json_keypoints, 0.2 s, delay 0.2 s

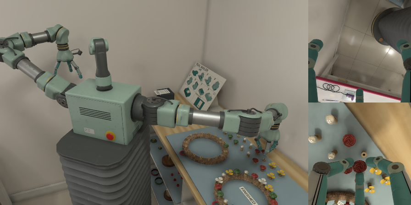R 314 -724 899, 0 0 -100, -53 -85 0, 27, tips 0 -21 146, 19 11 146, -19 11 146. L 264 398 1198, 0 0 -100, 0 -100 0, 142, tips 0 82 147, 71 -41 147, -71 -41 147. Base. Camera -695 -488 1657, 83 30 -48, 34 -94 -1
{"right": {"points": [313.7, -723.8, 1018.9, 326.8, -704.0, 898.9, 301.5, -744.1, 898.9], "thumb": [0.0, -21.2, 146.2], "index": [19.0, 10.9, 146.2], "middle": [-19.0, 11.1, 146.1]}, "left": {"points": [264.0, 397.7, 1318.2, 263.8, 316.6, 1198.2, 263.7, 478.7, 1198.2], "thumb": [0.0, 82.0, 146.6], "index": [71.1, -41.0, 146.5], "middle": [-71.1, -41.0, 146.5]}, "base": [0.0, 0.0, 0.000]}

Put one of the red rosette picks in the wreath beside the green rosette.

{"right": {"points": [301.0, -641.9, 1028.8, 309.9, -628.4, 908.8, 292.6, -655.9, 908.8], "thumb": [0.0, -16.4, 144.5], "index": [13.0, 7.7, 143.8], "middle": [-12.9, 7.7, 143.6]}, "left": {"points": [263.6, 398.2, 1318.1, 263.7, 316.9, 1198.3, 263.6, 479.0, 1198.0]}, "base": [-0.1, -0.1, 0.000]}
